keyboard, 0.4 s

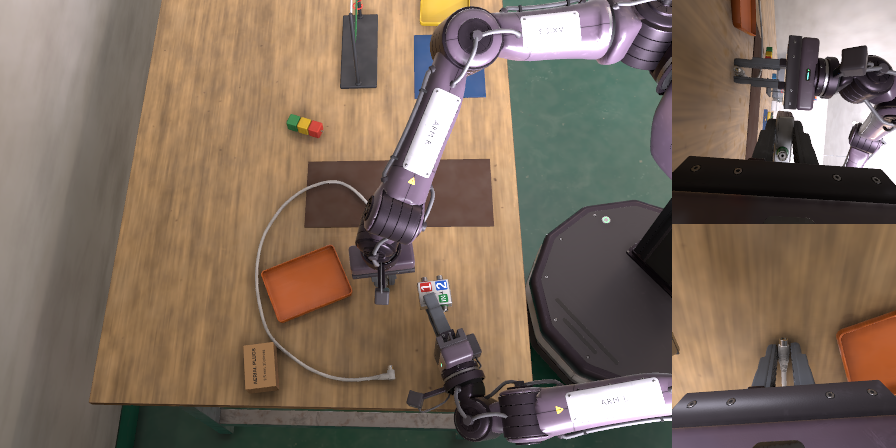R -29 1251 470, 0 100 -1, -100 0 -9, 17. L 52 1177 394, -32 0 95, 1 -100 1, 19. Camera 2024, -9 90 42, 100 10 0

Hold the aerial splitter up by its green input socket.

R> r6 z13 L> x19
